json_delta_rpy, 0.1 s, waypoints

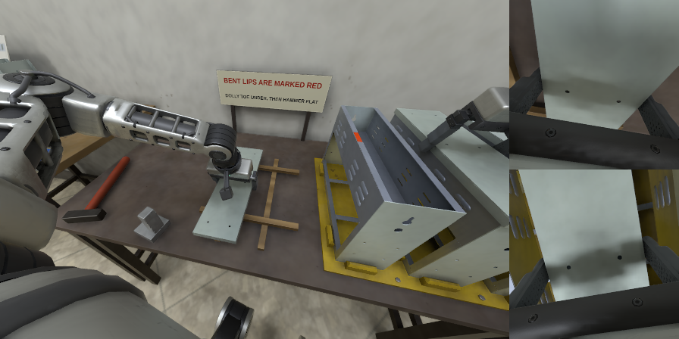R 543 -237 222, 33 7 -94, 20 -98 0, 110. L 432 231 31, 33 7 -94, -20 98 1, 108. Base. Camera 117 33 421, 68 29 -67, 40 -92 0

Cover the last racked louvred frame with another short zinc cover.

{"right": {"position": {"x": -14.4, "y": -17.1, "z": 50.0}, "rotation": {"roll": -0.2, "pitch": -0.4, "yaw": 0.1}}, "left": {"position": {"x": 19.8, "y": -45.9, "z": 80.0}, "rotation": {"roll": -0.2, "pitch": -0.3, "yaw": 0.0}, "grip": 0.89}}
